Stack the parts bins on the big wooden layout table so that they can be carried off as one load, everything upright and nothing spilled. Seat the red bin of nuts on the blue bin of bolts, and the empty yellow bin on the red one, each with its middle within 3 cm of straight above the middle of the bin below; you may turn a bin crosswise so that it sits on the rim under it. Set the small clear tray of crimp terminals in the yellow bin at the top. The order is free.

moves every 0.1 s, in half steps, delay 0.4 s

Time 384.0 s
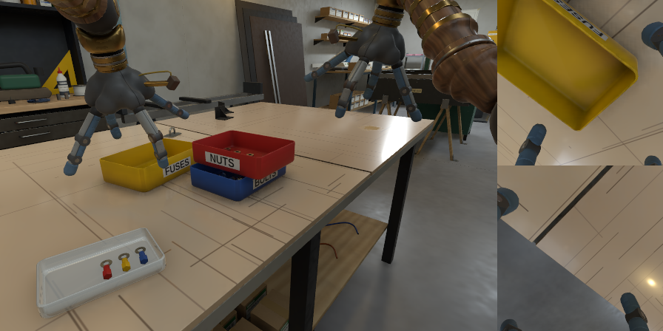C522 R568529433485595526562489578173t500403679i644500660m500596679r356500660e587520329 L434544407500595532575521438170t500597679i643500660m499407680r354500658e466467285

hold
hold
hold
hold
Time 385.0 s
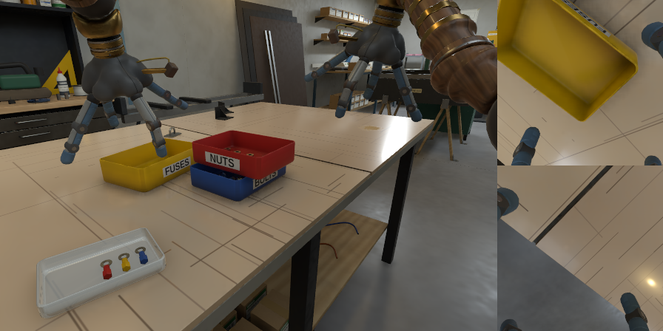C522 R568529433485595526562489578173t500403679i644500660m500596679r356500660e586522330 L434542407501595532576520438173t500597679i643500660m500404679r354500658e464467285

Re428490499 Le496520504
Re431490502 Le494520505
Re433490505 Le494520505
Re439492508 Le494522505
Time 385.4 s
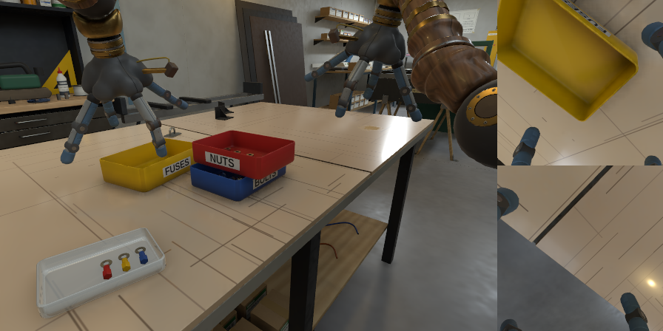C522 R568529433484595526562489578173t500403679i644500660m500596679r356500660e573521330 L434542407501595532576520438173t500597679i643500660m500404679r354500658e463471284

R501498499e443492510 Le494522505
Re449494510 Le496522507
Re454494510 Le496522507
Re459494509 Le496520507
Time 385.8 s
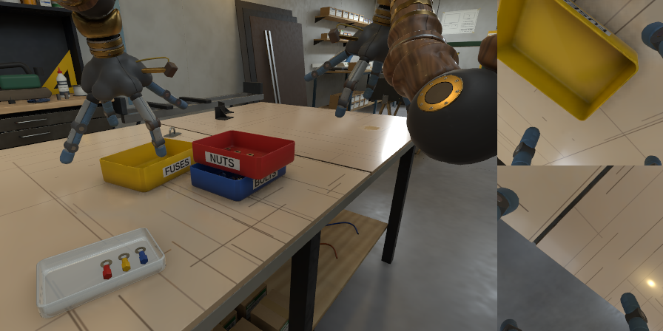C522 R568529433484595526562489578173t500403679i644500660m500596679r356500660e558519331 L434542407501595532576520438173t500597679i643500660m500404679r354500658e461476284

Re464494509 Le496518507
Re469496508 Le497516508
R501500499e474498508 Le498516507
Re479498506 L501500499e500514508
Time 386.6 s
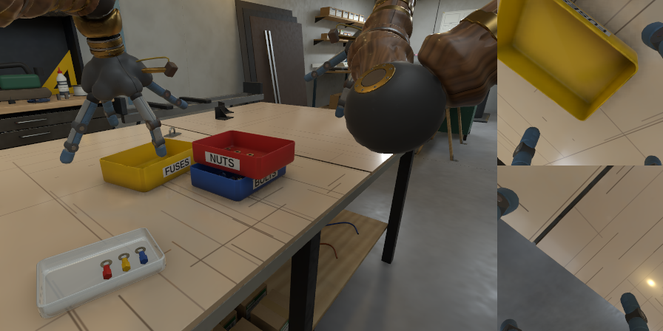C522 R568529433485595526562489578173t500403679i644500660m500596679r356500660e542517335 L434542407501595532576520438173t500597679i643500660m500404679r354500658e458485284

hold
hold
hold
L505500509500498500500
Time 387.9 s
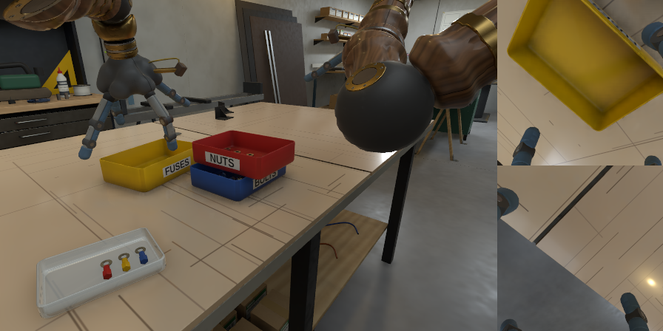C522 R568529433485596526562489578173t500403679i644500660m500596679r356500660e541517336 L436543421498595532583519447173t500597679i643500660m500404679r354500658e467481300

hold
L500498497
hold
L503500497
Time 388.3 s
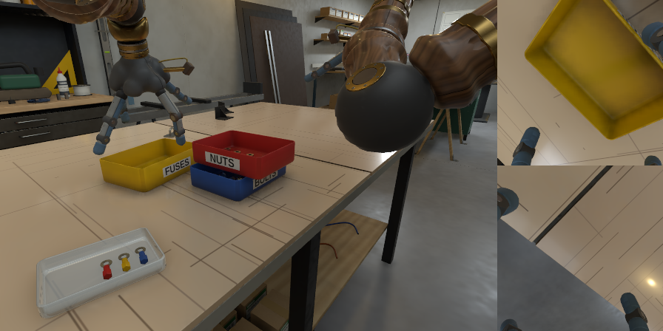C522 R568529433485596526562489578173t500403679i644500660m500596679r356500660e541517336 L437543427496595531585520451173t500597679i643500660m500404679r354500658e469479304

L504508493500498500500
L505520490500496500500
L505534487500494500500
L507546487500494500500
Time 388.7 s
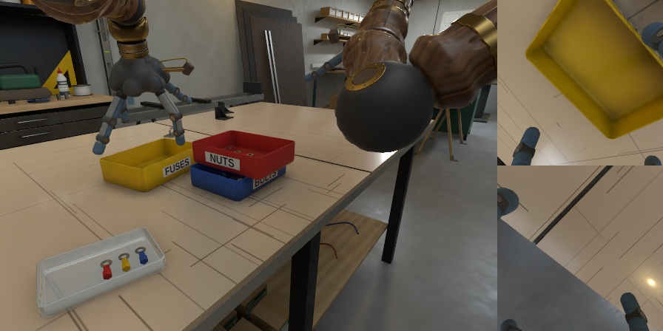C522 R568529433485596526562489578173t500403679i644500660m500596679r356500660e541517336 L437543427496595532585520451173t500597679i643500660m500404679r354500658e469479304

L506550492e507520499
L503550494
L502544496
L503538497
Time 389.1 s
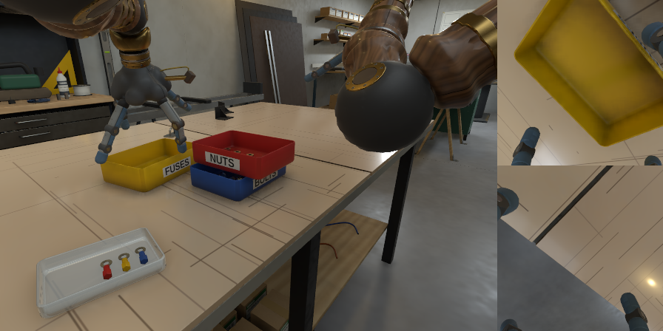C522 R568529433485596526562489578173t500403679i644500660m500596679r356500660e541517336 L437550425495595531587520455173t500597679i643500660m500404679r354500658e469484301

L501526499
L503516497
hold
hold
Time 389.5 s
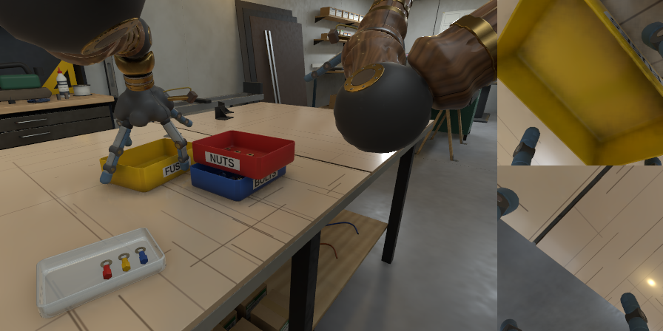C522 R568529433485595526562489578173t500403679i644500660m500596679r356500660e541517336 L438560424495595531587520455173t500597679i643500660m500404679r354500658e471488302

hold
hold
L501498499t500495500i503500498m500502500
Lt500489500m500508500
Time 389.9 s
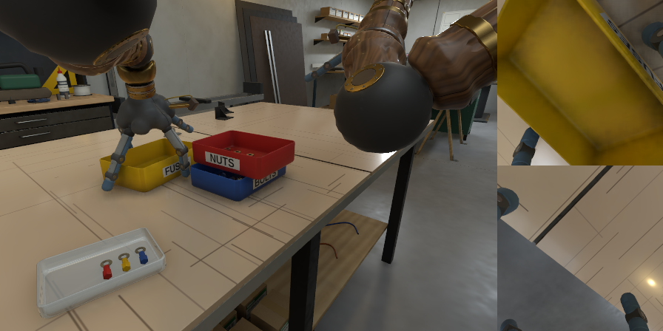C522 R568529433485596526562489578173t500403679i644500660m500596679r356500660e541517336 L438563424495595531587520455173t500597679i643500660m500404679r354500658e471489302

Lt500487500m500511500
Lm500511500
Lt500495500m500511500
Lt500508500m500501500
Lt500497501i497500503m500515501r503500503
Lt500484501i493500506m500529499r508500506
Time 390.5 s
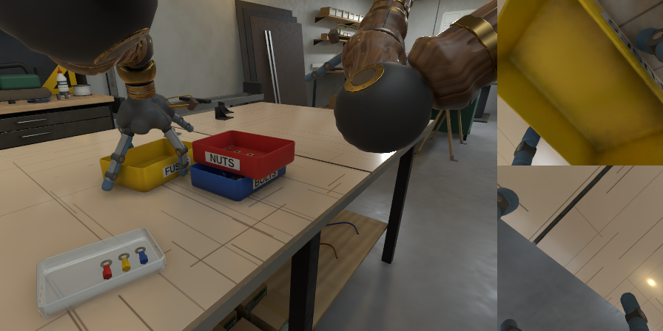C522 R568529433485596526562489578173t500403679i644500660m500596679r356500660e541517336 L438563424495595531587520455154t500586679i645500658m500412679r354500658e471489302

Lt500474500i492500506m500541496
Lt500475499i492500506m500537495r508500506
Lt500468497i492500506m500543492r508500506
Li492500505r508500505
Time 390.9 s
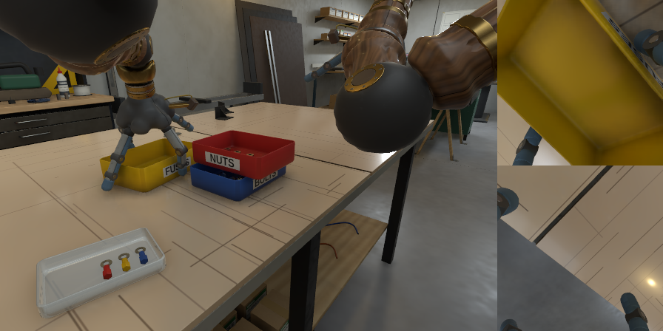C522 R568529433485596526562489578173t500403679i644500660m500596679r356500660e541517336 L438563424495595531587520455148t500587679i644500660m500419679r356500660e471489302

L500496497i492500505r508500505
L500488497i492500505r508500505
L497478497503500503500t500469498i492500505m498542493r508500505
L493456498503502503500i492500505r508500505
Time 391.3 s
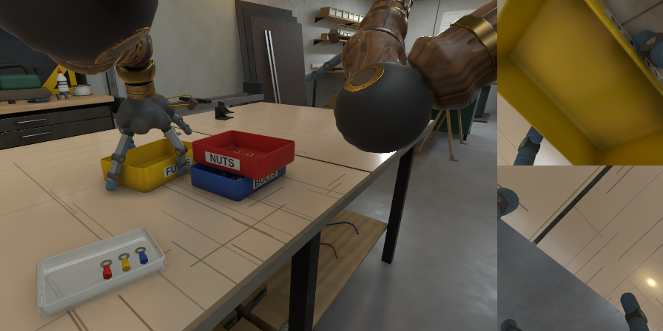C522 R568529433485596526562489578173t500403679i644500660m500596679r356500660e541517336 L438563424495595531587519455146t500586679i635500666m500420679r364500665e472489302

L493436498500504500500i491500504r508500505
L501416499500504500500i492500504e488458508
L513406496500504500500e484460498
L534410487500506500500e481474488
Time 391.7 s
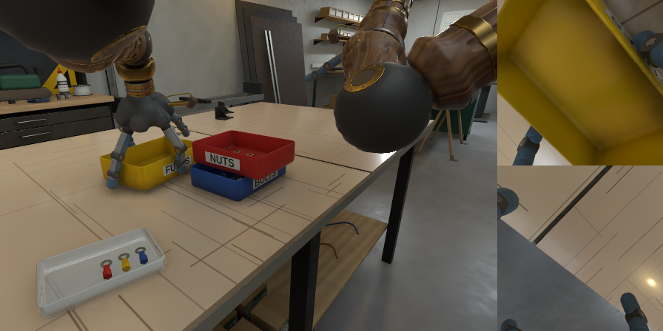C522 R568529433485596526562489578173t500403679i644500660m500596679r356500660e541517336 L437560424494595532587521455146t500587679i625500672m501421679r368499668e470488301

L559424480500506500500e481488480
L577446477500504500500e485502478
L587464476499506499500e491508481
L594480474499506499500e496518484
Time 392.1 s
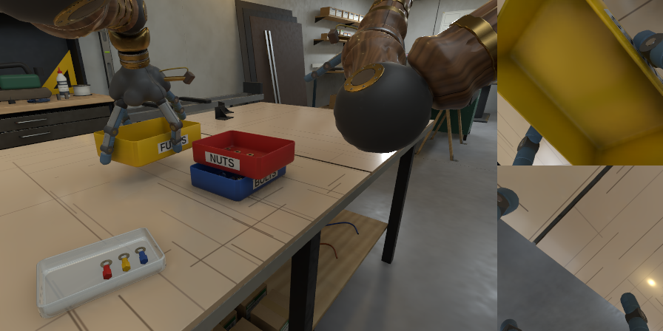C522 R568529433485596526562489578173t500403679i644500660m500596679r356500660e541518336 L439540423495595532585521451146t500587679i619500676m502421679r369499668e465481298

L598488473499506499500m496541493r508501505e499520487
L598494473499506499500e502522490
L598496473500506497500e504524493
L598500473500506497500e507522499
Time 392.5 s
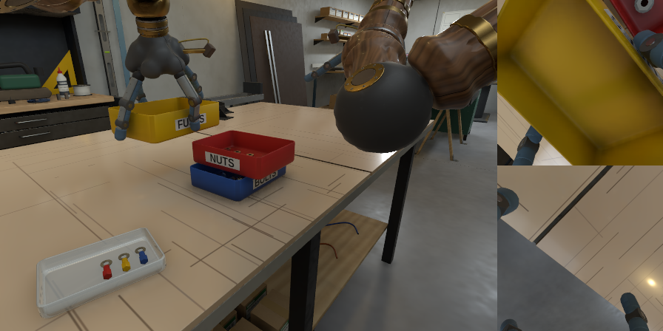C522 R568529433485596526562489578173t500403679i644500660m500596679r356500660e541517336 L455531419496594533583522449146t500587679i619500676m502421679r369499668e462483292

L596500473499506499500e510520502
L590502476e510518505
L577506480499504499500e510516505
L551510484499504499500
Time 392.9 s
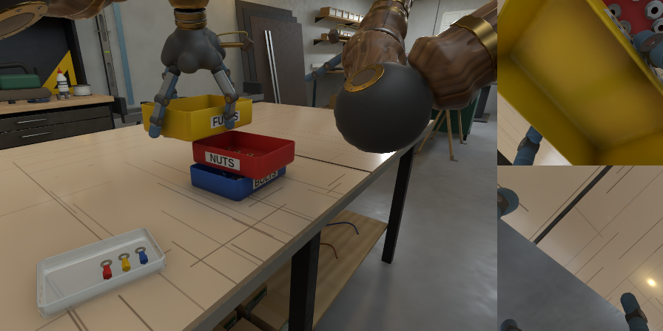C522 R568529433485596526562489578173t500403679i644500660m500596679r356500660e541517336 L476530413497594533581522446146t500587679i619500676m501421679r369500668e462488289

L530508491
L514504495
hold
L501498499
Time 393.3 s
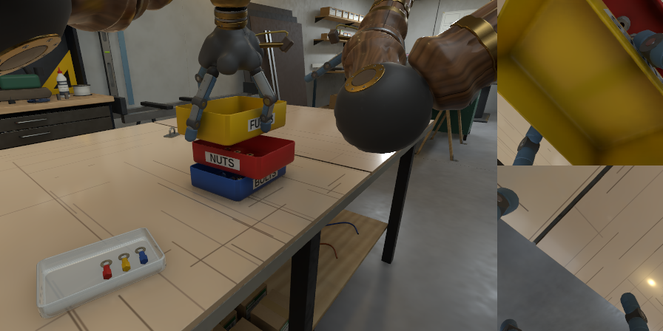C522 R568529433485596526562489578173t500403679i644500660m500596679r356500660e541517336 L494532408498594533579521443146t500587679i619500676m501421679r369500668e463492289

Lm495541493
L501498499
L499504501500500497500
L494512505499500496500
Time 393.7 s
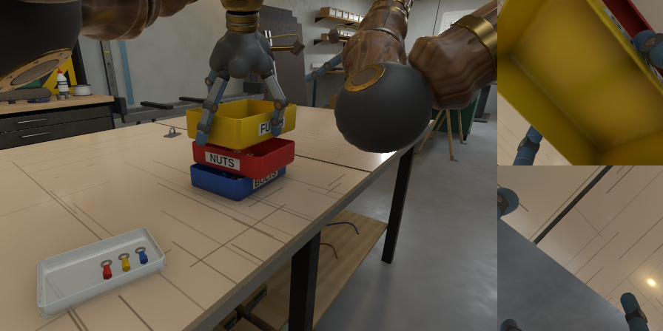C522 R568529433485596526562489578173t500403679i644500660m500596679r356500660e541517336 L496533408499595532579521442146t500587679i619500676m501421679r369500668e464492290

L496518504
L500518500
L501514499
L501506499
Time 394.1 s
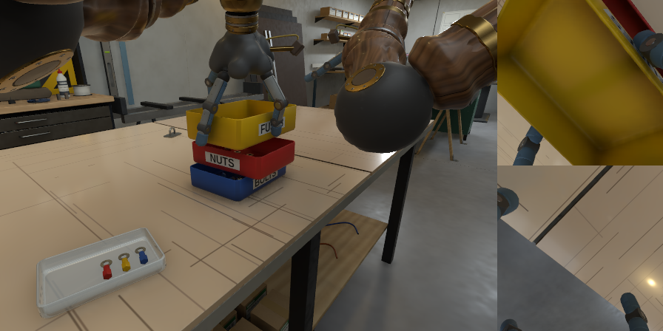C522 R568529433485596526562489578173t500403679i644500660m500596679r356500660e541517336 L496534408500595532579519442146t500587679i618500676m501421679r369500668e464493290

L503502497
hold
hold
L501498499
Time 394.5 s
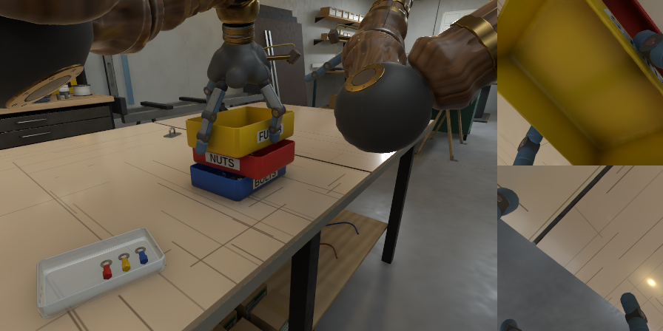C522 R568529433485596526562489578173t500403679i644500660m500596679r356500660e541517336 L495538409501595532579519442146t500587679i618500676m501421679r369500668e465495290

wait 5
Lt500468498m494541493
hold
Lt500470498m496540493r506500503
Lt500485500i499500501m497519499r503500502
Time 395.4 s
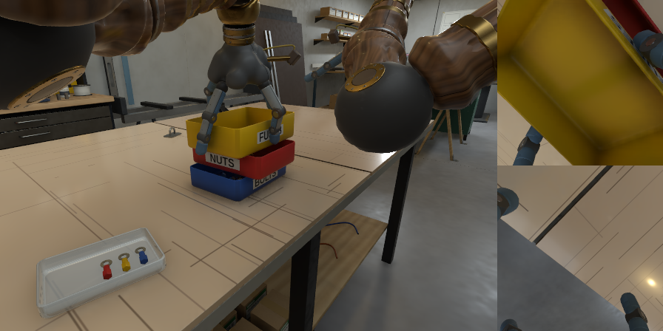C522 R568529433485596526562489578173t500403679i644500660m500596679r356500660e541517336 L495538409500595532579519442146t500587679i618500676m501421679r369500668e465495290

L500502497t500501500i501500500m501500500r500500501
Li500501500m500499500r499500500
Lt500502500i499500500m500499500r501500501
Lt500502500i499500500m499499500r502500501
Lt500503500m499497500r502500501
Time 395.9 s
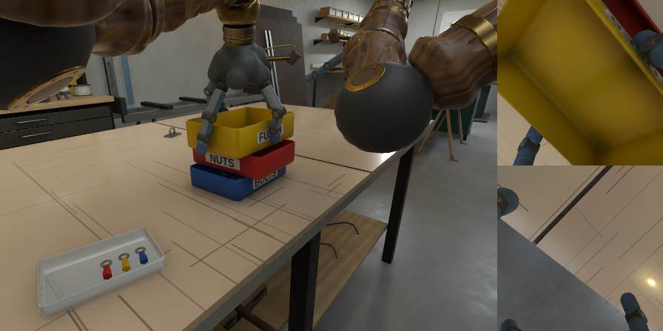C522 R568529433485596526562489578173t500403679i644500660m500596679r356500660e541517336 L495538409501595532579519442148t500587679i619500676m501420679r368500667e465495290

Lt500506500i507500496m499490500r496500497
Lt500509500i515500491m499485500r490500493
L501492499i522501486m499486500
L501482499i519500486r492500494
L504462499i512500491r495500496
L503438497r496500497
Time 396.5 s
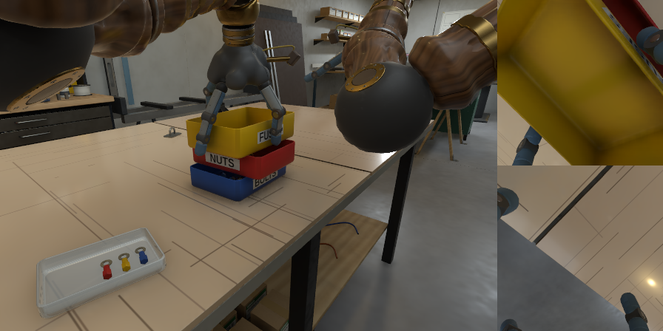C522 R568529433485596526562489578173t500403679i644500660m500596679r356500660e541517336 L495538409501595532579519442161t500594679i623500674m500413679r366500666e465495289

L489434480497492500500i503500498
L472452450494482500500t500499500e477478478
L458476427493478498500e472496455
L450496415493474498500i501500499e473512443
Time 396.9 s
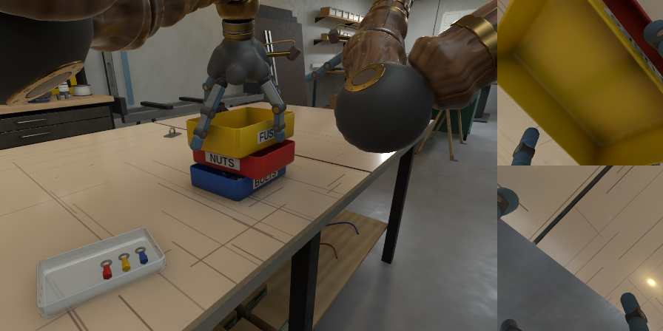C522 R568529433485596526562489578173t500403679i644500660m500596679r356500660e541517336 L495530409501595532579519442178t500599679i645500658m500402679r355500658e464492291

L449510411492474497500e476522437
L449516411492474497500e481526436
L450518412492474497500i502500498e472504430
L450518412492472497500e468488428
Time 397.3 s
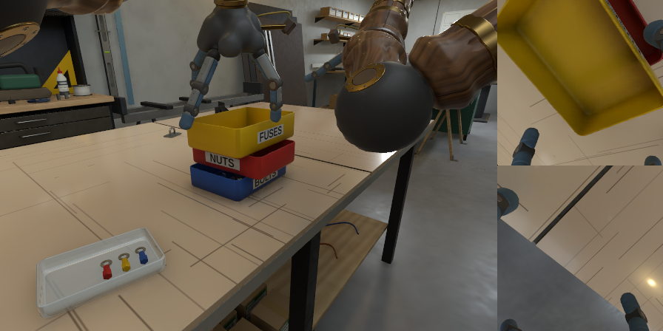C522 R568529433485596525562489578173t500403679i644500660m500596679r356500660e541517336 L488524397497596528587517453178t500599679i645500659m500402679r354500658e459491282

L449518414490472495500e465478423
L449520414492474494500e471480423
L449520414492474494500e478488422
L450520412492474494500e480482420
